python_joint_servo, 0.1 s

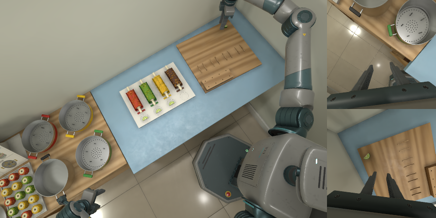R joints 119 70 -120 66 -80 92 145, 560 -700 132, -1 2 -100, -47 88 2, 38. L joints 88 53 -71 70 -98 106 30, 680 501 141, 0 1 -100, 24 -97 -1, 62. Torso joints 616. Base. Camera 443 135 1086, 18 -19 -96, -88 -48 -7
right.servo_j([2.074, 1.229, -2.091, 1.154, -1.388, 1.603, 2.534])
right.gripper.move(0.038)
left.servo_j([1.535, 0.918, -1.231, 1.229, -1.707, 1.852, 0.529])
left.gripper.move(0.062)
torso.move(0.616)
base.move(0.000, 0.000, 0.000)

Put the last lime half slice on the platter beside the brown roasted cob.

right.servo_j([1.985, 1.188, -2.097, 0.872, -1.363, 1.566, 2.781])
left.servo_j([1.535, 0.917, -1.231, 1.228, -1.707, 1.852, 0.528])
